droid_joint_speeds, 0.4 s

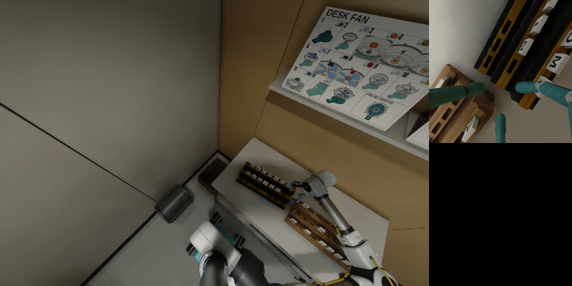R joints 77 46 -78 111 81 -94 56, 556 -183 172, 0 1 -100, 99 14 0, 49, tips 0 -31 199, 27 16 200, -27 15 199. Torso joints 435. Base. Camera 35 41 1128, 41 38 -83, 67 -74 0

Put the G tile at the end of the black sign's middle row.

[-0.02, 0.44, 0.12, -0.13, 0.07, 0.00, -0.46, 0.72, 0.000, 0.000, 0.000, 0.000, 0.000, 0.000, 0.000, 0.000, 0.000, 0.000, 0.000, 0.000, 0.000]
